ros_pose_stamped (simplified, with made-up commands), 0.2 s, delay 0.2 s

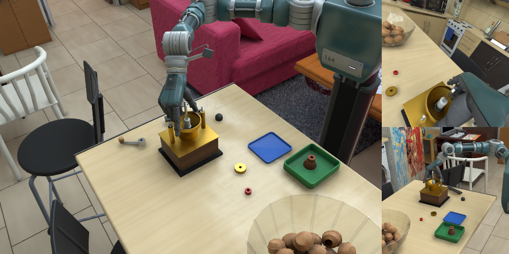R 569 -183 140, -11 24 -96, 92 39 -1, 71, tips 15 -12 123, 15 105 124, 7 44 74, -10 40 65, -22 39 58. Camera 1013 424 796, -45 -59 -67, -76 65 -7
pose: {position: {x: 0.5690, y: -0.1834, z: 0.1404}, orientation: {x: -0.549, y: -0.825, z: -0.071, w: 0.112}}
gripper: {position: 0.0712}
thumb: {thumb_x: 0.0149, thumb_y: -0.0119, thumb_z: 0.1231}
index: {index_x: 0.0152, index_y: 0.1049, index_z: 0.1240}
middle: {middle_x: 0.0066, middle_y: 0.0436, middle_z: 0.0736}
ring: {ring_x: -0.0098, ring_y: 0.0405, ring_z: 0.0647}
little: {little_x: -0.0218, little_y: 0.0390, little_z: 0.0583}

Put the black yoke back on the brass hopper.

pose: {position: {x: 0.5685, y: -0.1833, z: 0.1477}, orientation: {x: -0.549, y: -0.825, z: -0.071, w: 0.112}}
gripper: {position: 0.0714}
thumb: {thumb_x: 0.0150, thumb_y: -0.0113, thumb_z: 0.1236}
index: {index_x: 0.0153, index_y: 0.1051, index_z: 0.1238}
middle: {middle_x: 0.0066, middle_y: 0.0435, middle_z: 0.0736}
ring: {ring_x: -0.0098, ring_y: 0.0400, ring_z: 0.0655}
little: {little_x: -0.0207, little_y: 0.0390, little_z: 0.0599}
